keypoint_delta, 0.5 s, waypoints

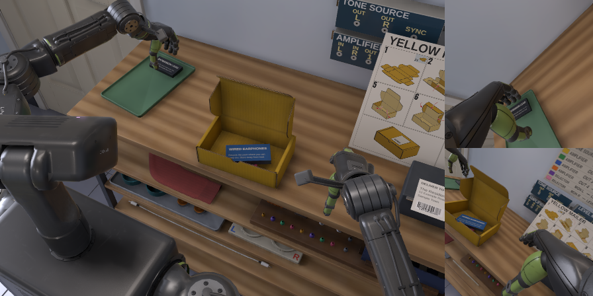R 187 779 548, -13 97 22, 27 -18 95, 96, tips 15 -12 123, 21 106 124, 4 106 125, -13 107 122, -28 103 103. L -212 814 1040, -4 100 3, -57 0 -82, 63, tips 15 -8 125, 21 -85 126, 4 -86 125, -13 -86 122, -28 -89 109. Base. Camera 1704, -4 76 65, 100 6 0

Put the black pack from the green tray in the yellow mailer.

R501500499499500501499500501t500500500i500500500l500502499 L482531577494500503507499504t500500500i500500500m500500500r500500500l500501500 B500500500
